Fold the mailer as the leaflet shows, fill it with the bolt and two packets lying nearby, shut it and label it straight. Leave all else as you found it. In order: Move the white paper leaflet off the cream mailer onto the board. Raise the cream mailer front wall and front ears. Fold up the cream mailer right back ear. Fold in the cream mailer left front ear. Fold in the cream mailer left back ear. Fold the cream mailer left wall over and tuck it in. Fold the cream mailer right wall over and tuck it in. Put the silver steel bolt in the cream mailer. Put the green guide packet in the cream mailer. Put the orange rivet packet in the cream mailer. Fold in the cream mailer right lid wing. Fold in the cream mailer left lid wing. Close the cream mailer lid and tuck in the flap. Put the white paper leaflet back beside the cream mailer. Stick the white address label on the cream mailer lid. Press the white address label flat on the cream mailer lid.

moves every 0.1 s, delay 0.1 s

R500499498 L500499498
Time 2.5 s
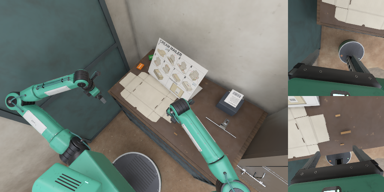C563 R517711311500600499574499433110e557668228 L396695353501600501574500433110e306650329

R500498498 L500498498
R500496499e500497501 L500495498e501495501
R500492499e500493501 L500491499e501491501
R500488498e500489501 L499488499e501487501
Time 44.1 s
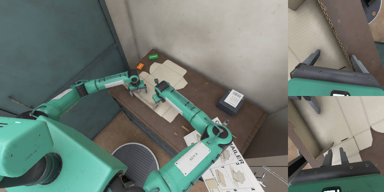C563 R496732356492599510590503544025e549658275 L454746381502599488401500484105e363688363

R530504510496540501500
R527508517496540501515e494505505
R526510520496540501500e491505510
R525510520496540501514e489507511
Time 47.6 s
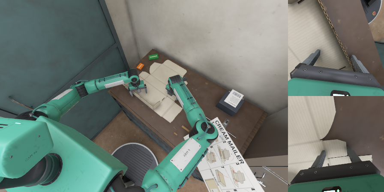C563 R518745372497600503573505432072e540666282 L454746381502599488401500484105e363688363

R494482505
R492480506
R490480508e499489507
R488481510
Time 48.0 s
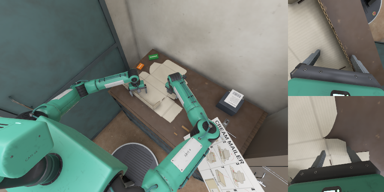C563 R517739373497600503573504432072e541663283 L454746381502599488401500484104e363688363

R486482512
R484485514
R482490515
R481499516
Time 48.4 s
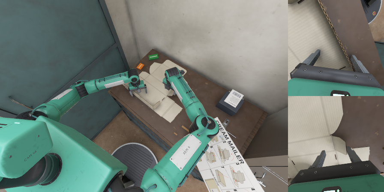C563 R512731377497600503573504431072e539659287 L454746381502599488401500484105e363688363

R480508517
R478517519
R477525520
R479535518
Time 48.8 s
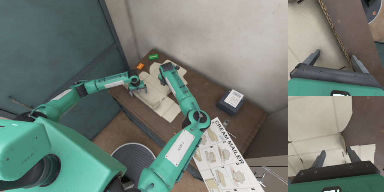C563 R505727384498600503573503431071e531658295 L453746381502599488401500483106e363688363

R485541512
R495543504501500502500
R496527504
R496510503
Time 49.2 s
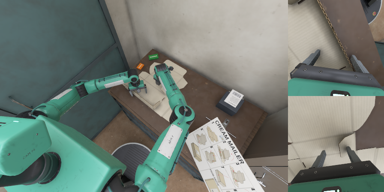C563 R497740391497600502573504432070e519664300 L454746381502599487401500484105e363688363

hold
hold
hold
hold
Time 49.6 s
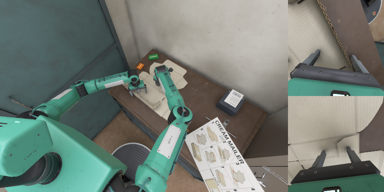C563 R497743392496600504573505432070e517665301 L454746381502599488401500484105e363688363

hold
R500501500
R501501499
R501501499
hold
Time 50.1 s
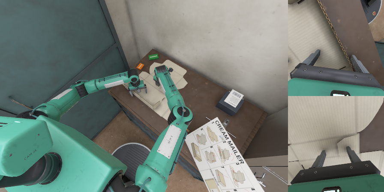C563 R497743392496600504573505432070e517665301 L454746381502599488401500484105e363688363

R501501500
hold
R504492497e508494499
R511474491500498500500e524486493
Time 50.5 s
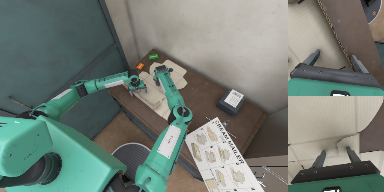C563 R497743391496600504573505432070e517665301 L454746381502599488401500484105e363688363

R516465486500489500504e531483489
R514471484500475500500
R511481484500465500506
R510485486499462500500
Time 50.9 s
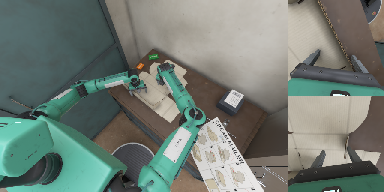C563 R502731386496600503585505447074e529659296 L454746381502599488401500484105e363688363

R511486487499462500503
R511488488499462500500e512489494
R513493491499462500500e508490497
R515501498499462500500e501496500
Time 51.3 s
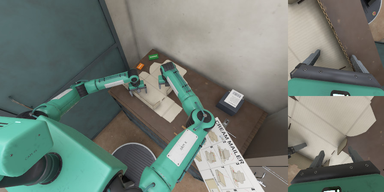C563 R507725380496600500599504510080e536655292 L454746381502599488401500484105e363688363

R516507503500462500504e496500504
R516509504500462500500e495500505
R513515502500467500500
R505530497500479500500
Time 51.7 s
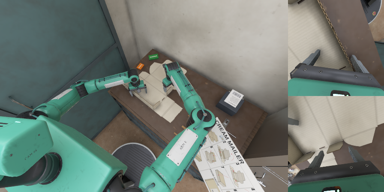C563 R514728380497600498578504563084e537654292 L454746381502599488401500484105e363688363

R497534492500490499500
R491519488502497498500
R490502488
R494494491501500499500
